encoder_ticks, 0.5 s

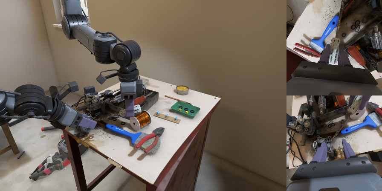R joints -11 -11 -1 79 -59 -48 146, 304 56 57, 5 72 -70, 100 -8 -2, 50. L joints -2 1 -18 91 27 -87 28, 408 169 83, 2 1 -100, -61 79 -1, 28. Torso joints 628. Base. Camera 767 -255 440, -51 72 -47, 81 59 1
1917,1928,2033,2951,1373,1501,3713,50,2022,2055,1845,3084,2358,1055,2366,28,628,0,0,2048

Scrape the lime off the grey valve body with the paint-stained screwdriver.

1911,1931,2022,2951,1404,1506,3690,50,2025,2054,1841,3080,2356,1046,2365,0,627,0,0,2048
